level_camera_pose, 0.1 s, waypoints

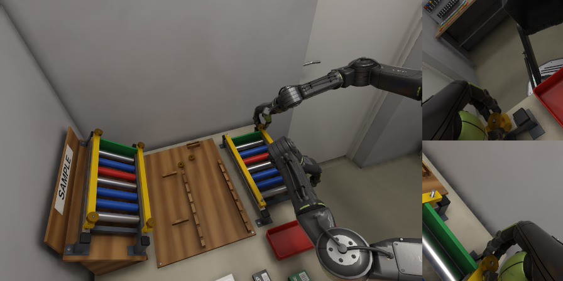R 179 688 787, -1 100 0, -59 -1 81, 17, tips 13 31 124, 25 62 125, 6 65 126, -11 43 56, -22 42 51. L 275 690 470, 0 100 1, -97 1 -25, 17, tips 17 -32 124, 25 -65 125, 5 -63 124, -10 -43 56, -22 -42 51. Base. Camera 782, -5 70 72, 100 6 0
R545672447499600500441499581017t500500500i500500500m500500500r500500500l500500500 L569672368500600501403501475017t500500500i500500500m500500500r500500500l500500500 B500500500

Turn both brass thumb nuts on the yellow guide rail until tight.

R545672447499600500442499582002t516528488i496486495m500478489 L569672367500600500402500479002t493475489i497517495m500512495 B501500500
